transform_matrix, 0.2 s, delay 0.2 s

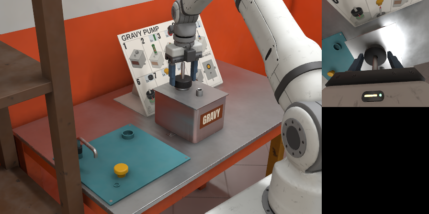R 691 -247 922, 1 0 -100, -15 -99 0, 69. Base. Camera -231 581 1480, 69 -55 -47, -62 -78 1
matrix: 0.988 -0.153 0.005 0.691 -0.153 -0.988 -0.001 -0.247 0.006 0.000 -1.000 0.922; gripper: 0.069
base: 0.000 0.000 0.000

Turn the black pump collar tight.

matrix: 0.962 0.273 0.005 0.690 0.273 -0.962 0.001 -0.246 0.005 0.001 -1.000 0.922
